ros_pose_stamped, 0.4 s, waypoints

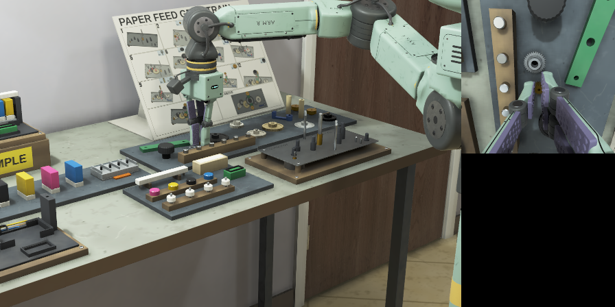R 742 185 36, -1 0 -100, 100 2 -1, 7. Base. Camera -505 1156 570, 72 -61 -34, -64 -77 1
pose: {position: {x: 0.7425, y: 0.1851, z: 0.0365}, orientation: {x: -0.698, y: -0.716, z: 0.003, w: 0.004}}
gripper: {position: 0.0074}
base: {forward: 0.0000, left: 0.0000, turn_left: 0.000}

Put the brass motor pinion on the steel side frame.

pose: {position: {x: 0.7095, y: 0.1726, z: 0.0753}, orientation: {x: -0.630, y: -0.777, z: 0.002, w: 0.002}}
gripper: {position: 0.0000}
base: {forward: -0.0003, left: -0.0001, turn_left: 0.000}
